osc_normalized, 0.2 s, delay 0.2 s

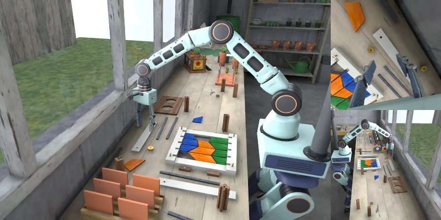R 618 -13 110, 0 0 -100, 93 -37 0, 65. Base. Camera 249 1006 708, 23 -87 -43, -97 -26 1

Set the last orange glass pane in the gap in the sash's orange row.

[0.000, 0.000, 0.000, 0.000, 0.000, 0.000, 0.06, -0.001, 0.180, 0.000]
